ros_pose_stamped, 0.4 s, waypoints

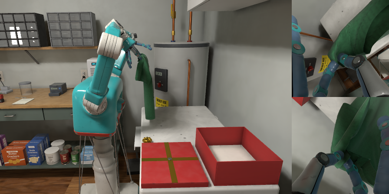R 280 -105 423, 65 1 -76, -1 100 0, 0, tips 0 -2 122, 75 0 122, 0 12 123, -76 0 122. L 275 88 424, 66 0 -75, 0 -100 0, 1, tips 0 3 123, 83 0 119, 0 -12 123, -83 0 119. Base. Camera 306 -1214 529, 0 96 -29, 100 -1 -2
right_pose: {position: {x: 0.2804, y: -0.1046, z: 0.4231}, orientation: {x: -0.005, y: 0.938, z: 0.003, w: 0.346}}
right_gripper: {position: 0.0004}
right_thumb: {thumb_x: 0.0000, thumb_y: -0.0016, thumb_z: 0.1225}
right_index: {index_x: 0.0750, index_y: 0.0000, index_z: 0.1217}
right_middle: {middle_x: 0.0000, middle_y: 0.0122, middle_z: 0.1235}
right_ring: {ring_x: -0.0756, ring_y: 0.0000, ring_z: 0.1217}
left_pose: {position: {x: 0.2754, y: 0.0877, z: 0.4243}, orientation: {x: 0.936, y: 0.002, z: 0.353, w: 0.001}}
left_gripper: {position: 0.0009}
left_thumb: {thumb_x: 0.0000, thumb_y: 0.0026, thumb_z: 0.1229}
left_index: {index_x: 0.0830, index_y: 0.0000, index_z: 0.1188}
left_middle: {middle_x: 0.0000, middle_y: -0.0117, middle_z: 0.1229}
left_ring: {ring_x: -0.0831, ring_y: 0.0000, ring_z: 0.1188}
base: {forward: 0.0000, left: 0.0000, turn_left: 0.000}

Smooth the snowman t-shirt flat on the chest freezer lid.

right_pose: {position: {x: 0.2835, y: -0.1045, z: 0.3918}, orientation: {x: -0.006, y: 0.937, z: 0.004, w: 0.350}}
right_gripper: {position: 0.0000}
right_thumb: {thumb_x: 0.0000, thumb_y: 0.0316, thumb_z: 0.0872}
right_index: {index_x: 0.0751, index_y: 0.0000, index_z: 0.1216}
right_middle: {middle_x: 0.0000, middle_y: -0.0337, middle_z: 0.0698}
right_ring: {ring_x: -0.0759, ring_y: 0.0000, ring_z: 0.1218}
left_pose: {position: {x: 0.2787, y: 0.0875, z: 0.3918}, orientation: {x: 0.935, y: 0.005, z: 0.355, w: 0.002}}
left_gripper: {position: 0.0000}
left_thumb: {thumb_x: 0.0000, thumb_y: -0.0321, thumb_z: 0.0867}
left_index: {index_x: 0.0845, index_y: 0.0000, index_z: 0.1171}
left_middle: {middle_x: 0.0000, middle_y: 0.0321, middle_z: 0.0714}
left_ring: {ring_x: -0.0852, ring_y: 0.0000, ring_z: 0.1169}
base: {forward: 0.0001, left: 0.0000, turn_left: 0.000}
